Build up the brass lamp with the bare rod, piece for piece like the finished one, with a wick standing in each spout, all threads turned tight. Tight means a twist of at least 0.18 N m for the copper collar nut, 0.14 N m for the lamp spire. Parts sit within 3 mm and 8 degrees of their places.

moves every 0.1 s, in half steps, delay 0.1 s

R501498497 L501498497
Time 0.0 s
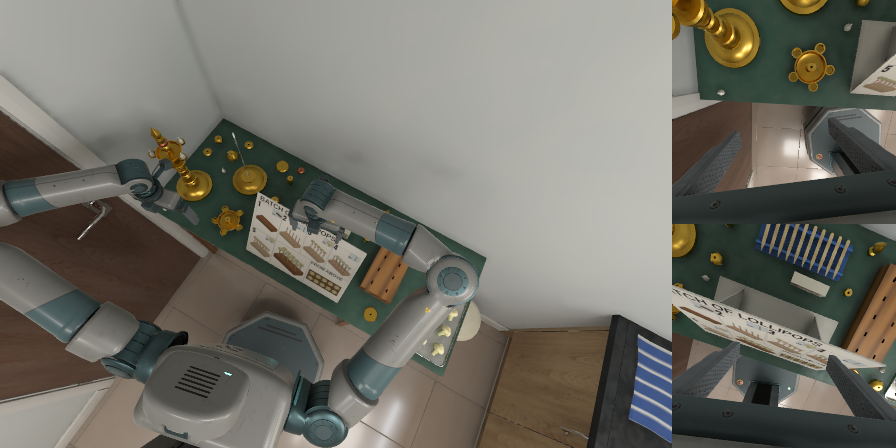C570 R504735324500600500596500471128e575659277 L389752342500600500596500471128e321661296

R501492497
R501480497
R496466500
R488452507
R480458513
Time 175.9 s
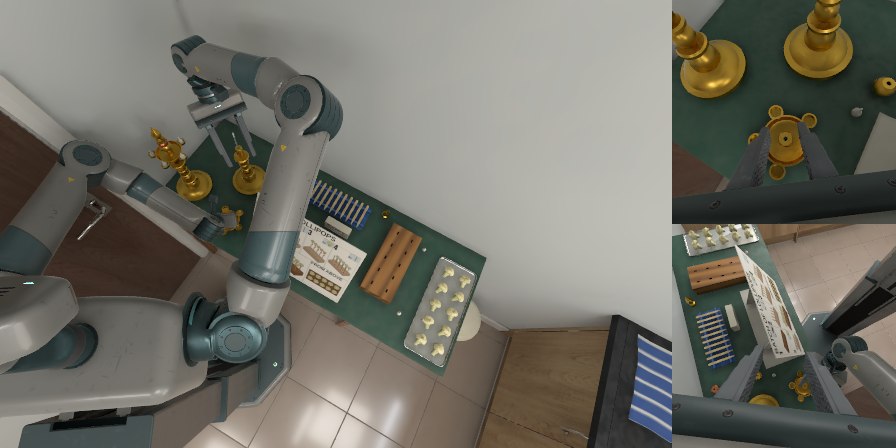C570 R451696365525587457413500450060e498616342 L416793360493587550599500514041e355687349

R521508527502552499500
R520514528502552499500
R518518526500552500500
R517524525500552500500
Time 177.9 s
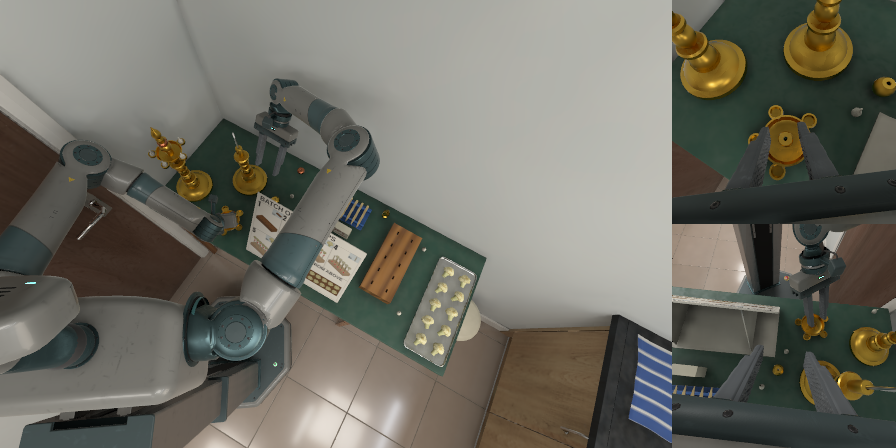C570 R461739381474586457415500553060e522650343 L416793360493587550599500514041e355687349

R498642497e471584522
R498634497e469582519
R499626498e468580517
R499616498e467578515
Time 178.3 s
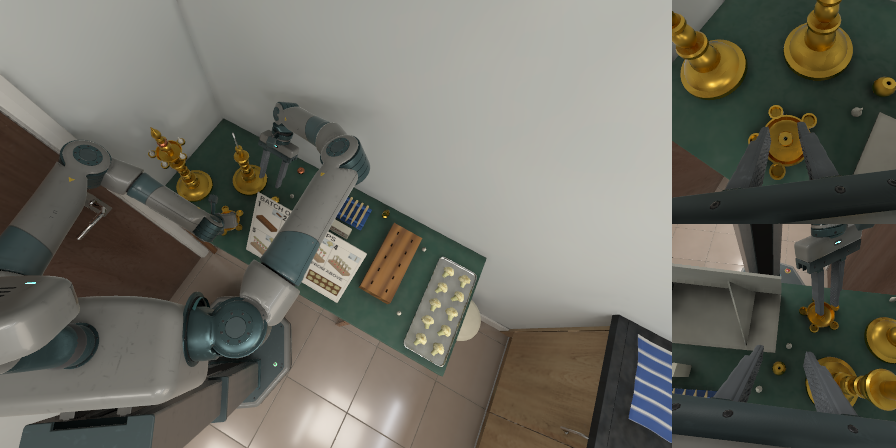C570 R461762381474586457415500553060e519663346 L416793360493587550599500514041e355687349

R499610498
R499608498
R498604497
R498588497
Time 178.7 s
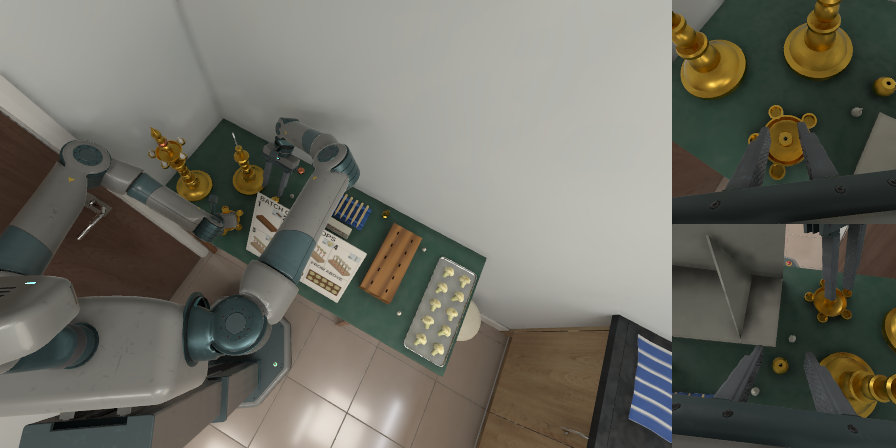C570 R461780381474586457415500553060e514675348 L416793360493587550599500514041e355687349

R498566497
R499540498
hold
hold
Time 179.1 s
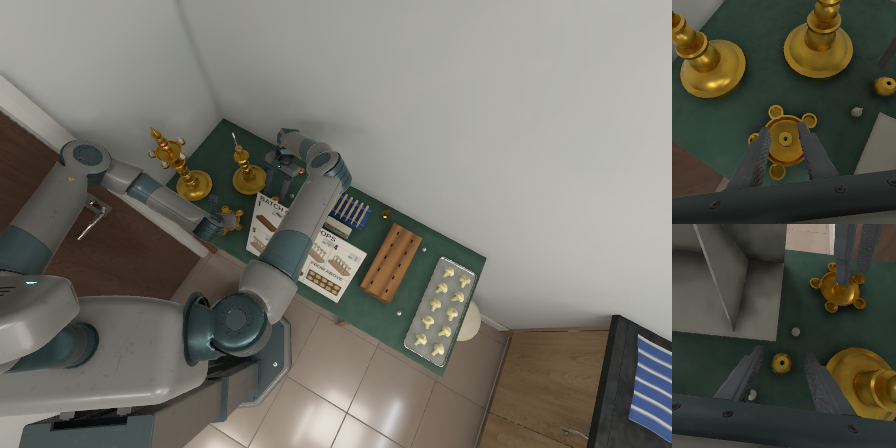C570 R461792381474586457415500553060e511684348 L416793360493587549599500514041e355687349

hold
hold
L499506498
L498518497
L498536497e494544490
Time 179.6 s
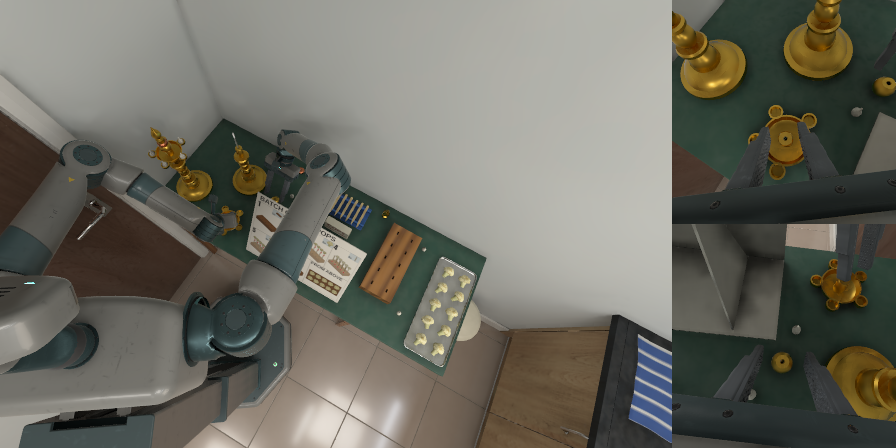C570 R461793381474587458415500553060e510684348 L416793360493587550599500514041e355687349

L498550497e488566484
L496552498e487566482
L497544499
L497530499
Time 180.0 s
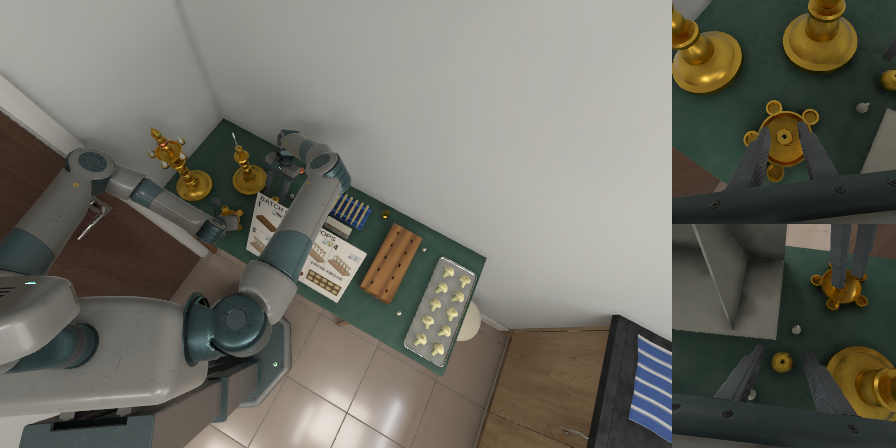C570 R461793381474587458415500553060e510684348 L416800359493587549599500514041e353695347

R498498497 L499518498
hold
hold
L498500497
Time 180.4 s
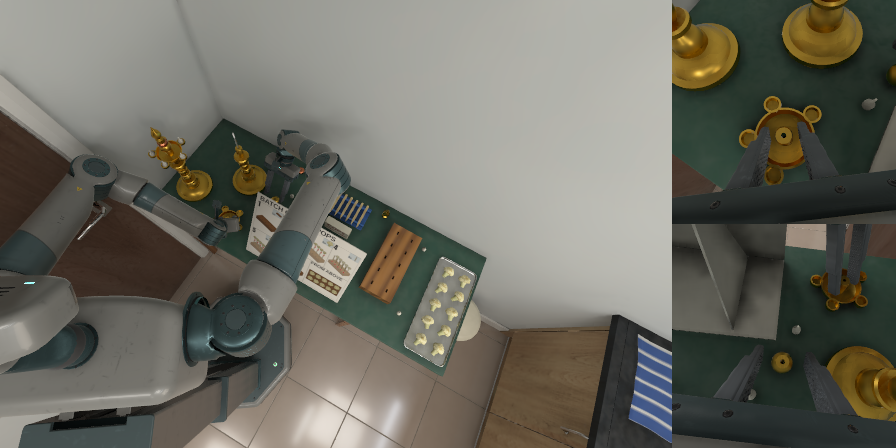C570 R461793381474587458415500553060e510684348 L416804360493587550599500514041e353699346

L498500497500500500460
hold
hold
L499498498
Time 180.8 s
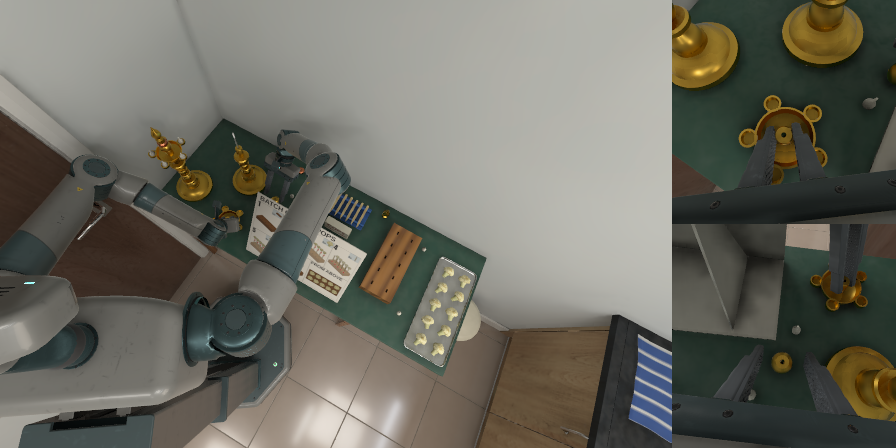C570 R461793381474587458415500553060e510684348 L416804360493587549599500514025e353699346

hold
hold
L499498498500500500514
hold
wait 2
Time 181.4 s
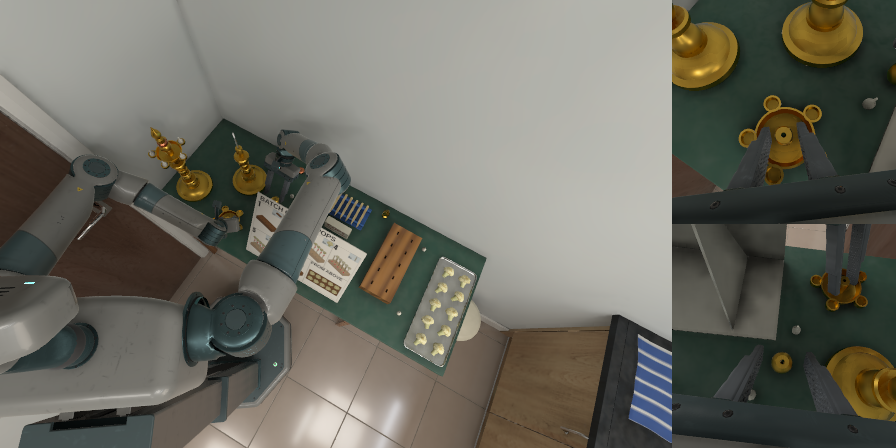C570 R461793381474587458415500553060e510684348 L416804360493587549599500514039e353699346

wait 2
R498484497500500500481 L499492498
R498468497 L499484498
R495436496 L499472498
R495406496 L498462497
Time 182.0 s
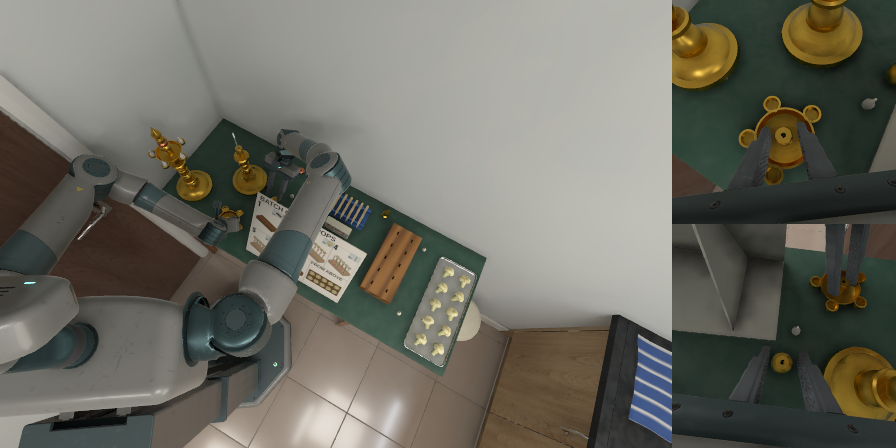C570 R461792381474587457415500553041e511683348 L416804360493587549599500514039e353699346

R492378495 L500452488
R492360495e529410494 L502448477e505470509
R491350494e525404491 L508452448e518478506
R493344493 L516458420e535492500
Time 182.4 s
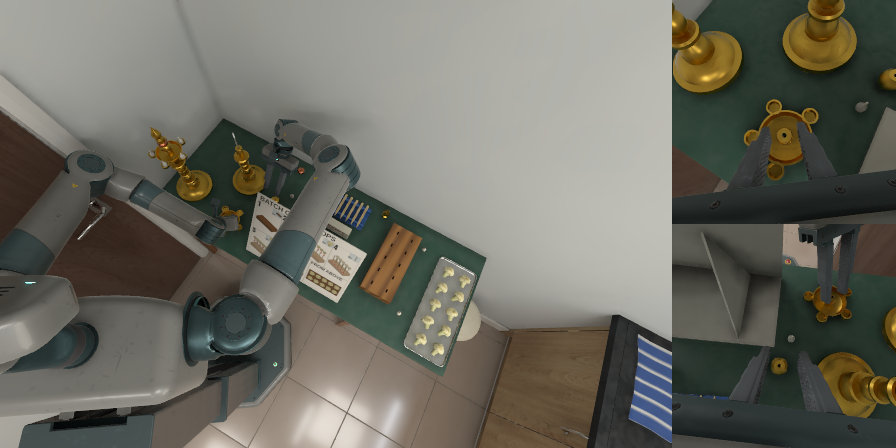C570 R460776381474587458415500553041e516672347 L417797359493587549599500514039e352695347

R490342492 L523468392e545512493
R488342488498496501500 L528474377e557526486
R482342485500488500500 L529480372e566536481
R471346480500478500500 L527482376e566538478
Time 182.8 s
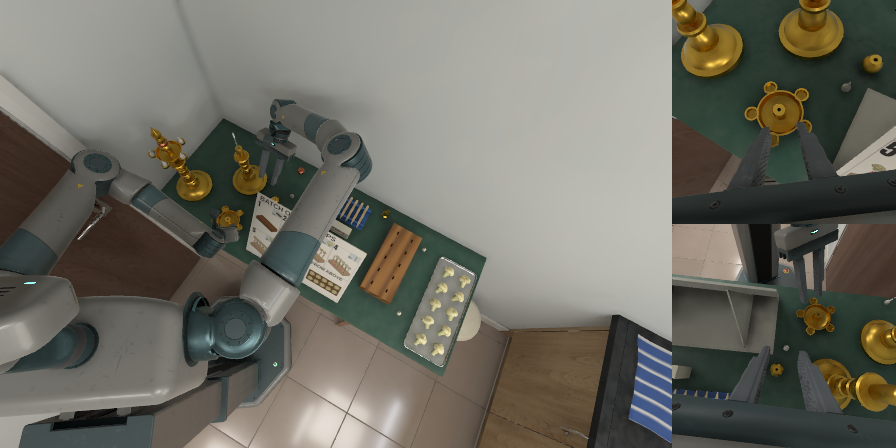C570 R459752380474587458415500553041e520656344 L420792345493587549599500514039e358695347

R453360470499470498500 L520484399e556532480
R430378459497464499500 L513488426e542524484
R405414445497462499500 L507492458e525510491
R386448436497460499500 Le511506495
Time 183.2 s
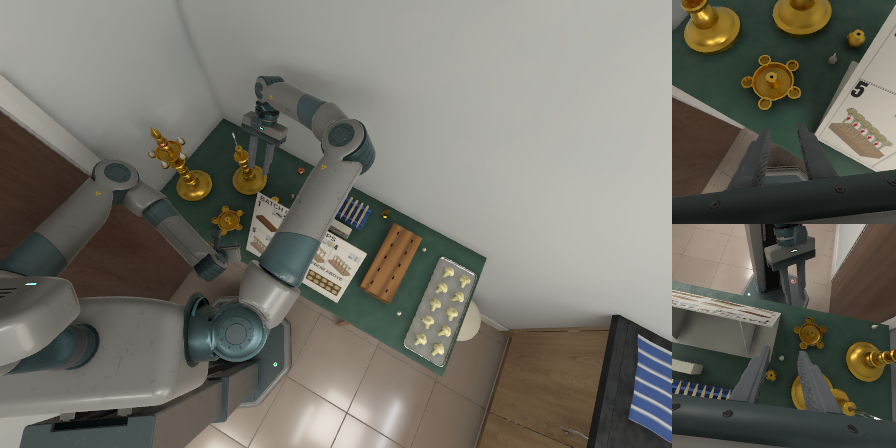C570 R454730377480587455409500541041e518644344 L424790328493587550599500514039e367700344

R372474429500458500500
R369494428500458500500
R377522430500460500500
R391556438498462501500
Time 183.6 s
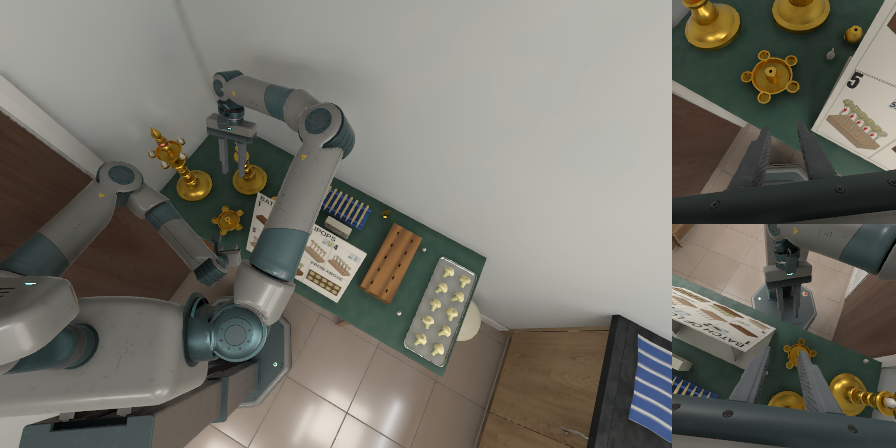C570 R435724367490587452402500520041e505639348 L424789326493587549599500514039e369701343

R419594452498466501500
R441622466498470501500 L499498498
R462642476500478500500e433588529
R476650484e448592523
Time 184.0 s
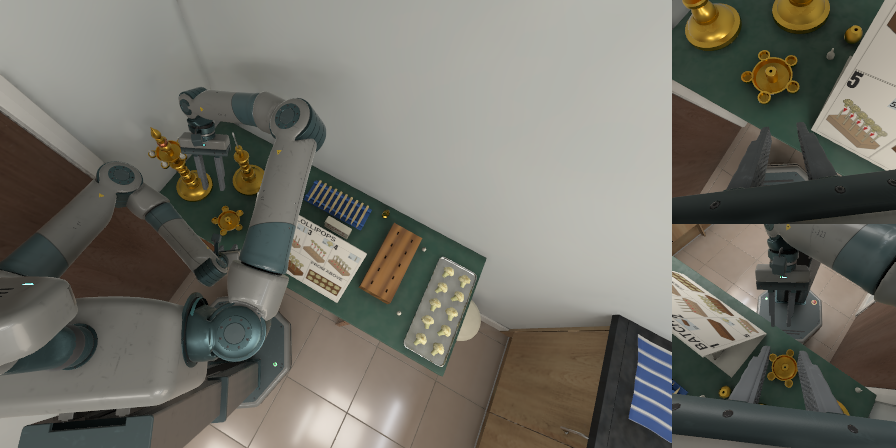C570 R421735359500587450400500500041e490645354 L424789326493587549599500514039e369701343

R484652489e457596517
R488652491e465602512
R490654492e465606508
R491652494e464606503
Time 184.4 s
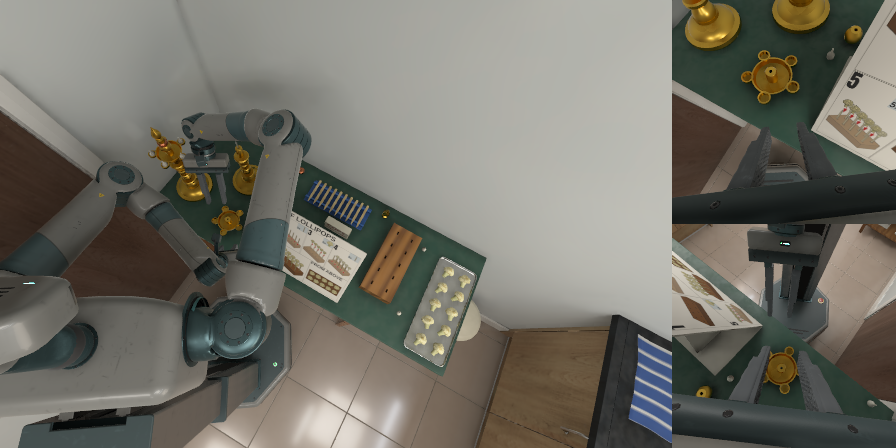C570 R418759357503586450400501495041e482660358 L424789326493587549599500514039e369701343

R492648495
R495636496
R495610496
R498580497
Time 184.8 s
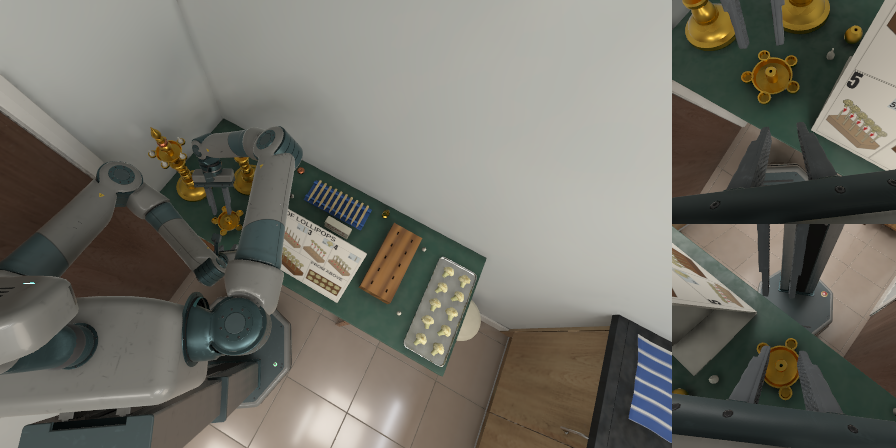C570 R417782357503586449400501495041e477676358 L424789326493587549599500514039e369701343

R498546497
R499522498
hold
hold
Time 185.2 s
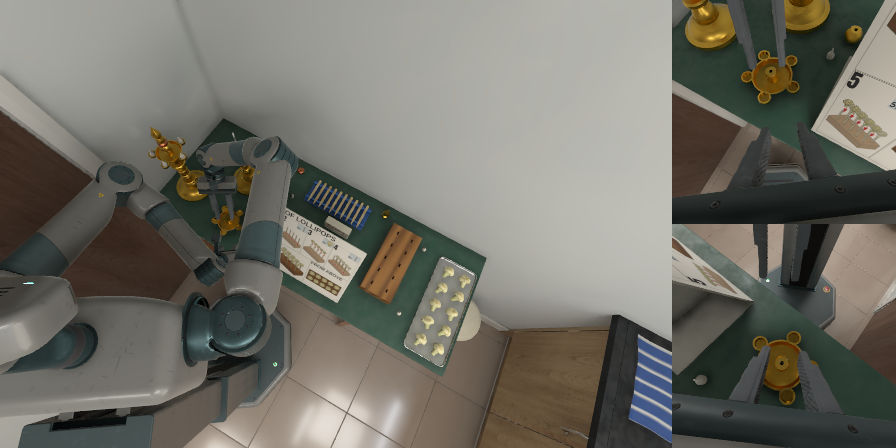C570 R417793356503586450400500495041e475684357 L424789326493587549599500514039e369701343

hold
hold
R499506498
R500518500
R500536500
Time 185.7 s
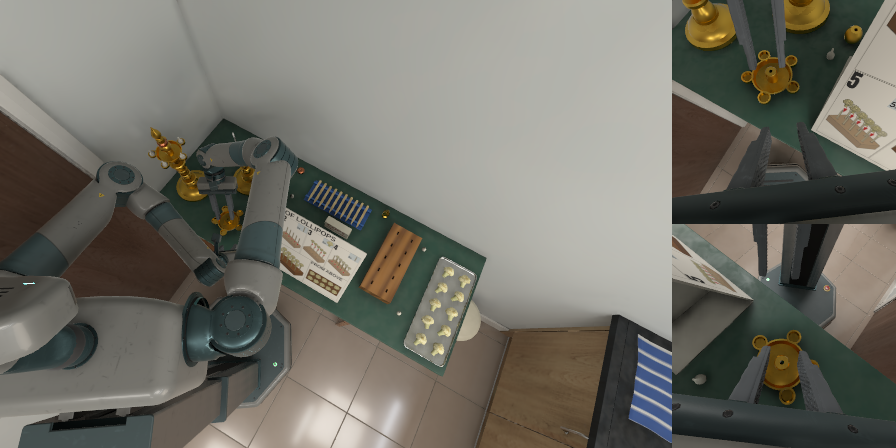C570 R417793357503587450400500495041e474684357 L424789326493587549599500514039e369701343

R499550498
R499552498
R499546498
R499530498
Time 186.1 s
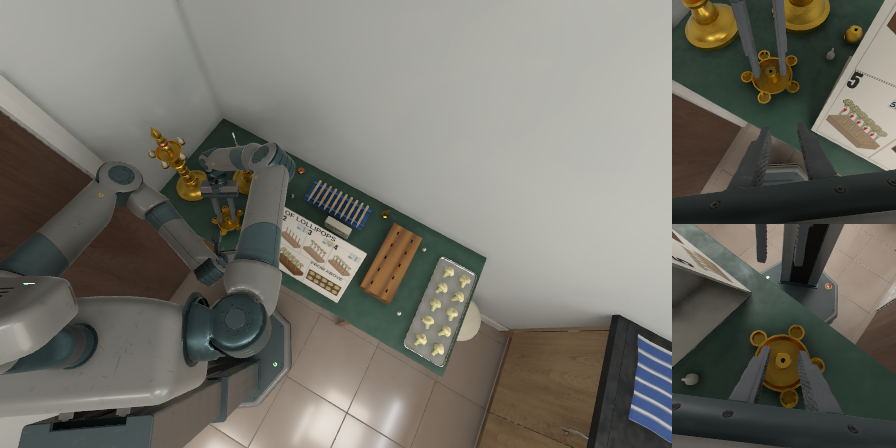C570 R417801357503586450400500495041e472689356 L424789326493587549599500514039e369701343

R499520498501500502500
hold
hold
hold
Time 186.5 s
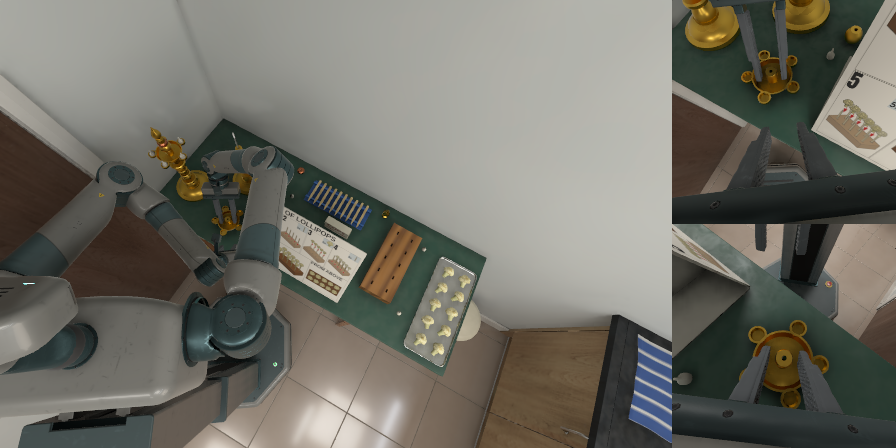C570 R417804357502587450400500495041e472693355 L424789326493587549599500514039e369701343

R498498497500500500460
hold
hold
hold
hold
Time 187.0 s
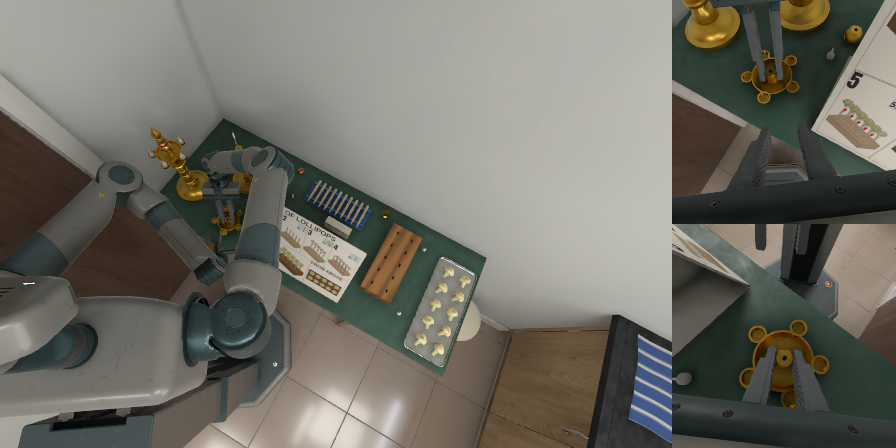C570 R417804357502587450400500495025e472693355 L424789326493587549599500514039e369701343

hold
R499490498
R499478498
R499454498
R499426498
R500396500
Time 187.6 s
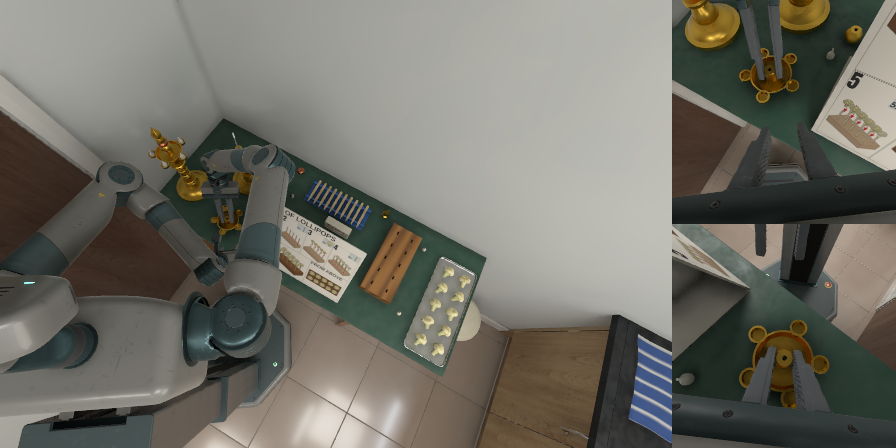C570 R416801357502587450400500495025e472691356 L424789326493587549599500514039e369701343

R501374502e523410514
R501358502
R501350502
R501348502
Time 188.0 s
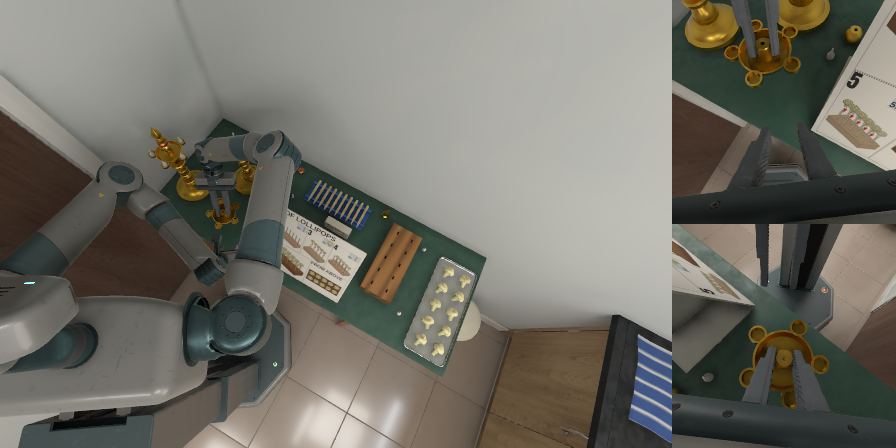C570 R417783357502587451400500495025e477678358 L424789326493587549599500514039e369701343

R501346502
R502348503
R500354504499502498500
R500368504499512498500
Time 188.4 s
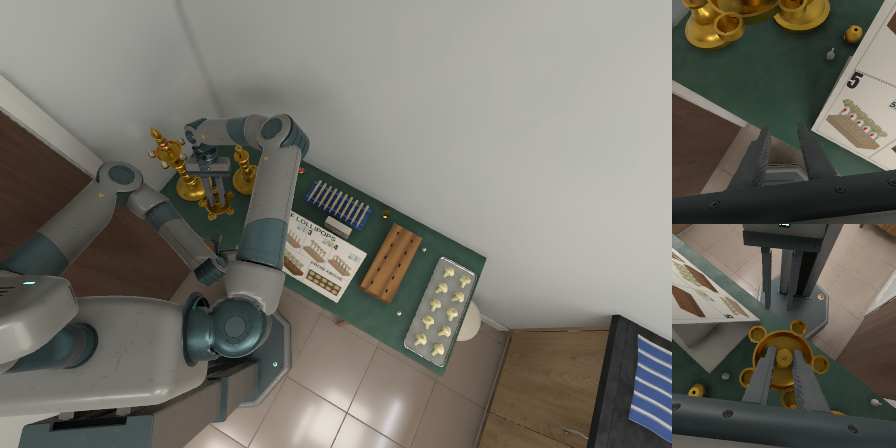C570 R417760358502587451400500495025e482662358 L424789326493587549599500514039e369701343

R499384506499524498500
R496400505500536500500
R497412507500544500500
R495422508498548501500e547452481
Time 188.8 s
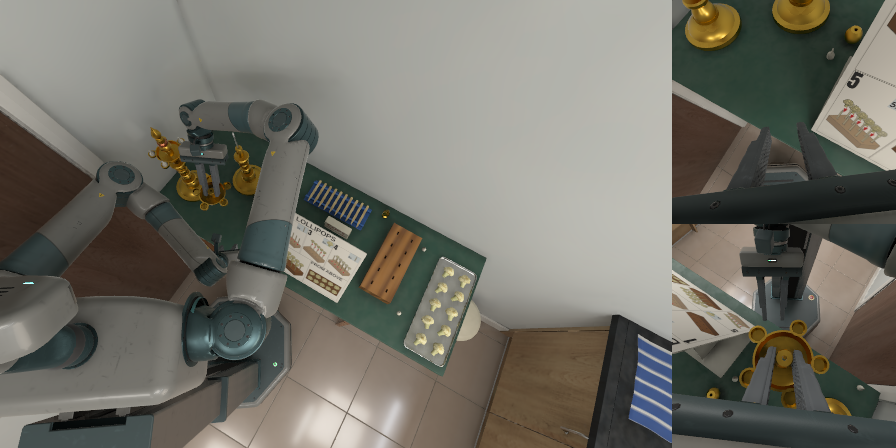C570 R417742359496587451400500508025e487651356 L424789326493587549599500514039e369701343

R496428509498550501500
R496432512500550500500
R498434515500552500500
R499436517500552500500
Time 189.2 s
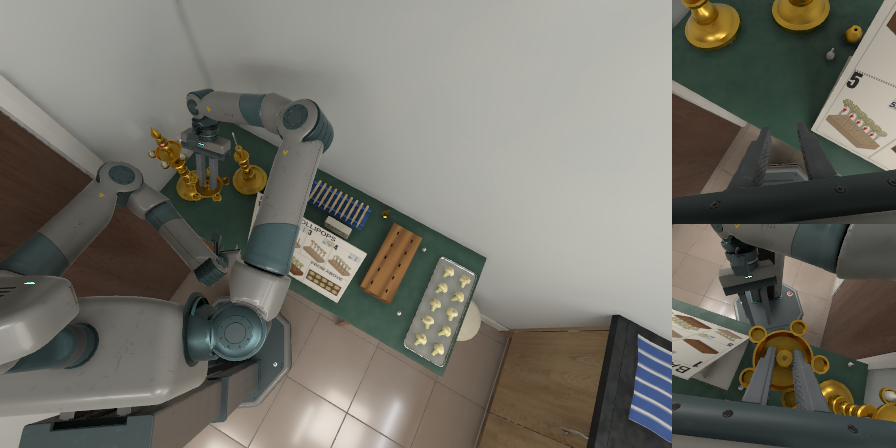C570 R417732361483587453406500534025e495643353 L424789326493587549599500514039e369701343

R501438521500552500500
R501442525500550500500
R503446528500550500500
R505450535498550501500
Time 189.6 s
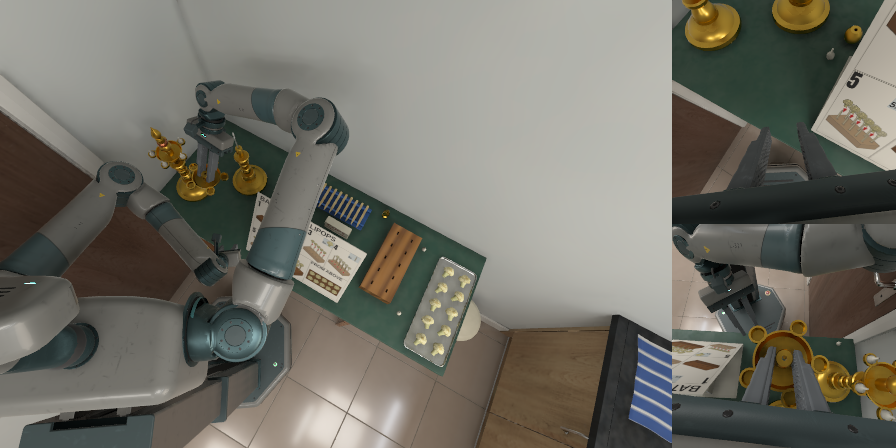C570 R417723365471587460419500559025e503636348 L425789326493587549599500514039e369701343

R508456540498552501500
R511462545500552500500
R515468547500552500500
R516470549500550500500
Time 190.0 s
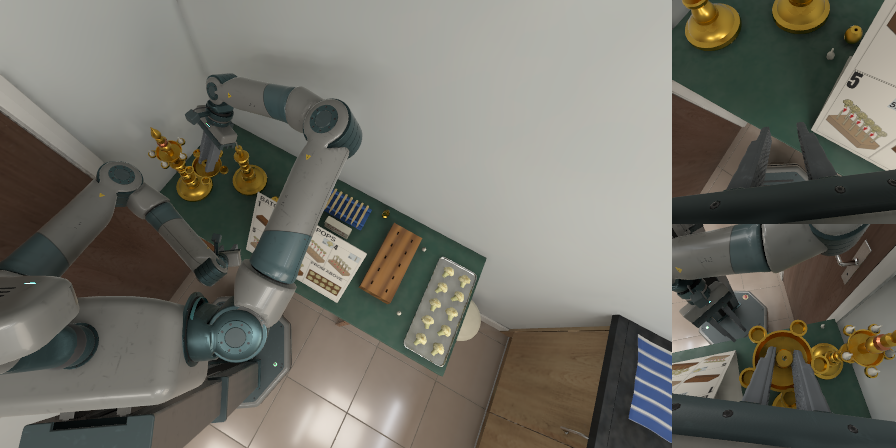C570 R419717371460587469438500579025e510632344 L424789326493587549599500514039e369701343

R515472552500550500500
R516474553500552500500
R516474553500552500500
R516474553500552500500
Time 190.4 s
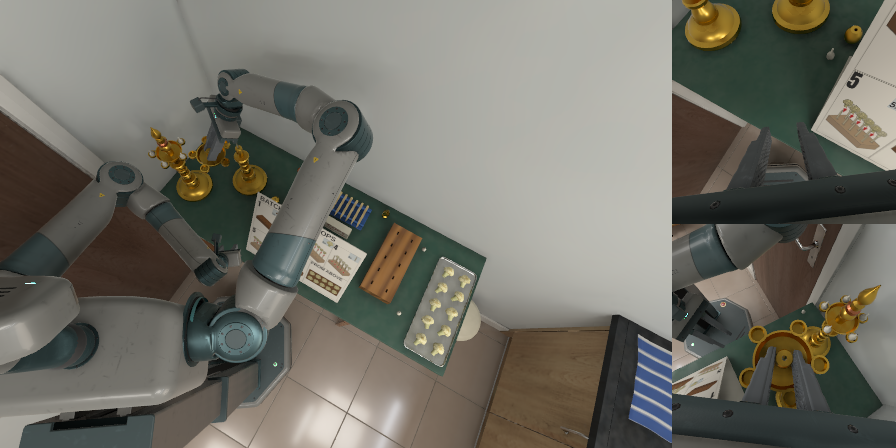C570 R421713380454586481462500593025e514628341 L424789326493587549599500514039e369701343

R519472554500550500500
R519472554500550500500e515486486
R520472556500550500500e513488487
R520472556500552500500e514492489
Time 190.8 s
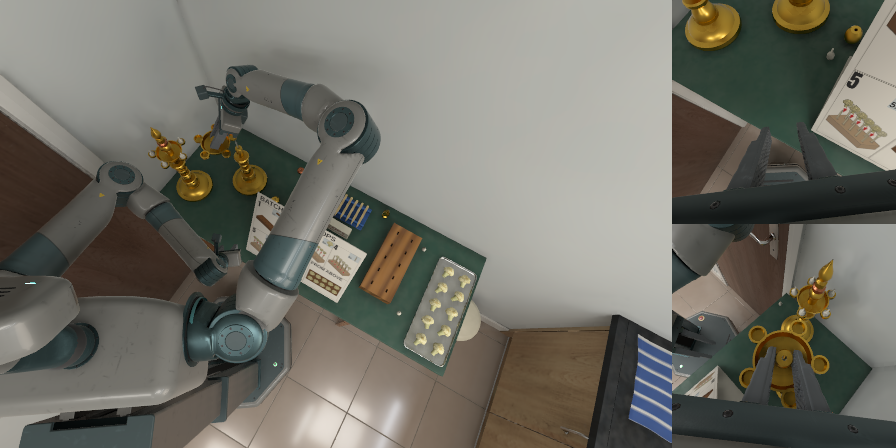C570 R424710389450586494489500599025e517624337 L424789326493587549599500514039e369701343

R521470557502552499500e510492489
R522468559502552499500
R524464558500552500500
R523456556500552500500
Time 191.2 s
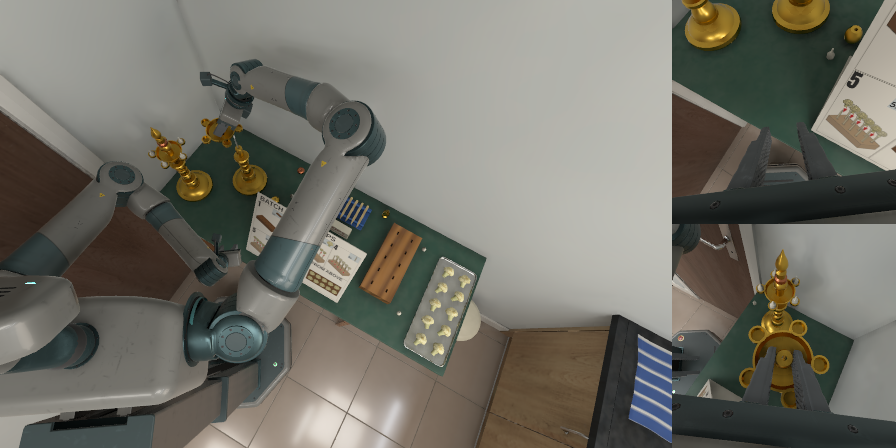C570 R428706398451587508517500599025e519622335 L424789326493587549599500514039e369701343

R521452550500550500500
R515470536502540499500
R507492519502526499500
R501504506500514500500
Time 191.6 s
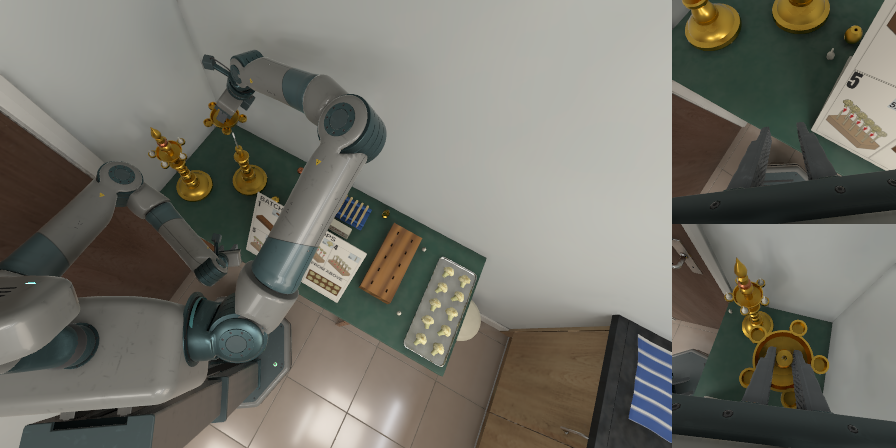C570 R431701406455587520541500591025e517615332 L424789326493587549599500514039e369701343

hold
hold
hold
hold
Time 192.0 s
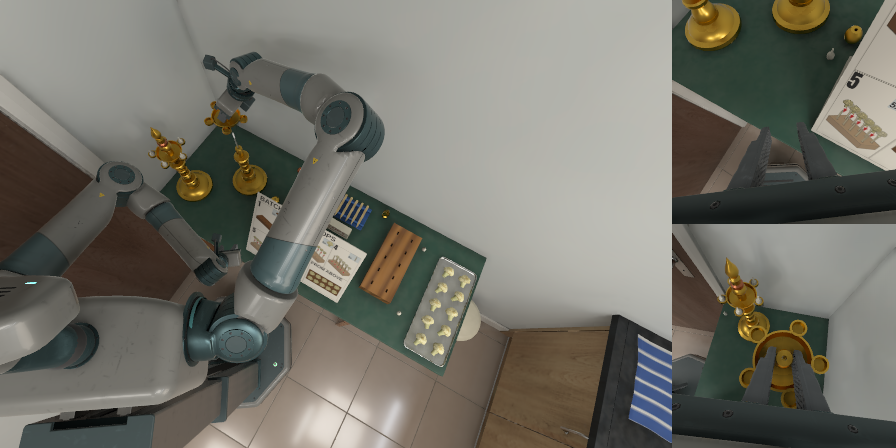C570 R432702407455587522545500589025e516614332 L424789326493587549599500514039e369701343

R498496497503500501500
hold
R498496497
hold
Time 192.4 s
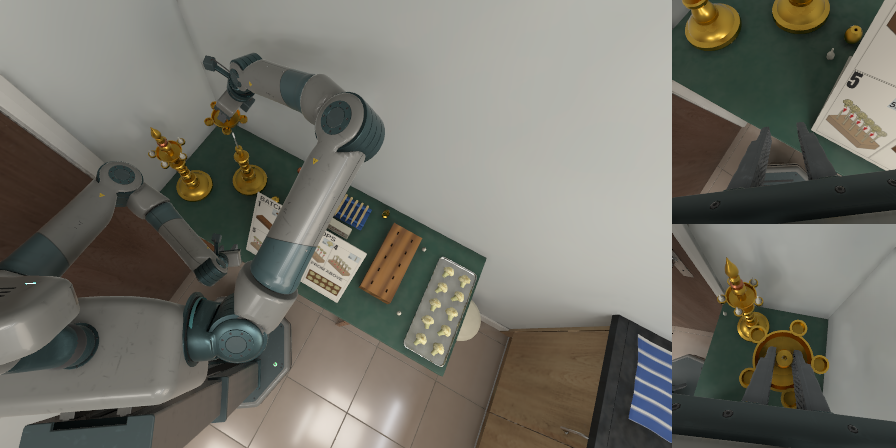C570 R432702407455587523545500589025e516614332 L424789326493587549599500514039e369701343

hold
R498502497500502500500
R499516498500504500500
R501546497500506500500
R501572497
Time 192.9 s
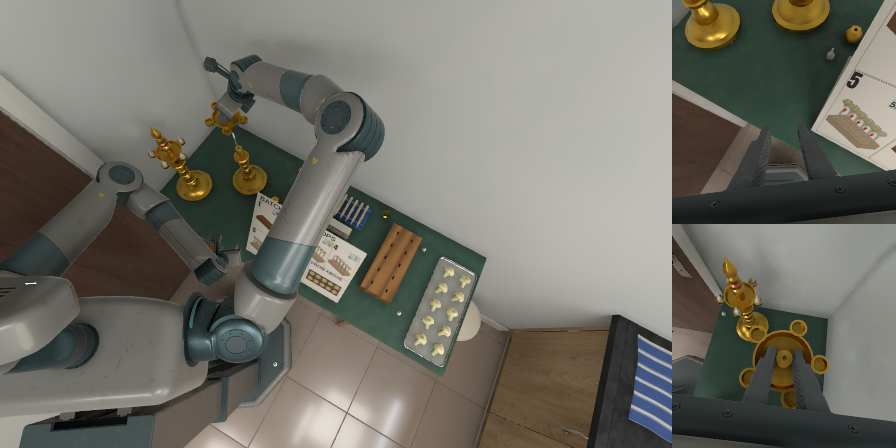C570 R432704407455586523546500589025e515614332 L424789326493587549599500514039e369701343

R498582497500504500500
R498578497
R498564497
R500558496
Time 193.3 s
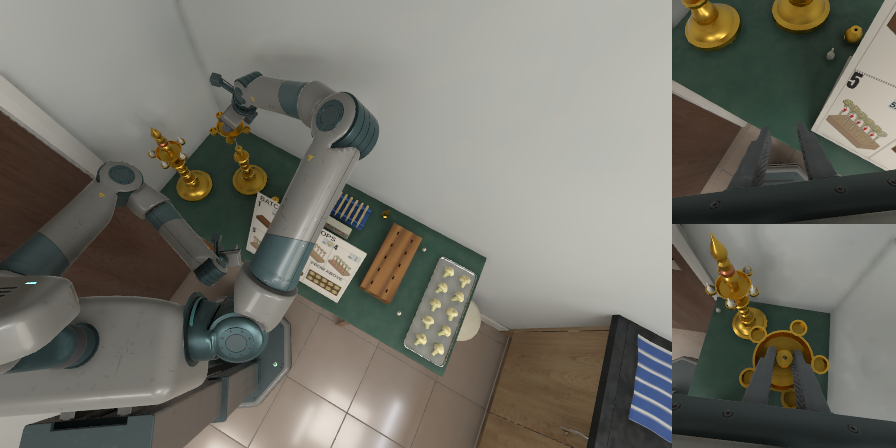C570 R432717407456587524548500588025e514618336 L424789326493587549599500514039e369701343

R500564496
R500576496
R498586497
R498586497
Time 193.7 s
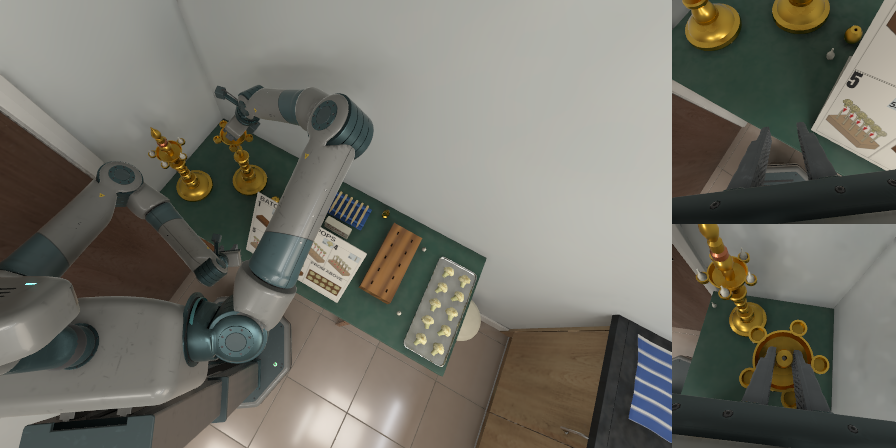C570 R432728407456587524548500588025e512622339 L424789326493587549599500514039e369701343

R498570497
R500552496
R498532497
R498520497500500500515
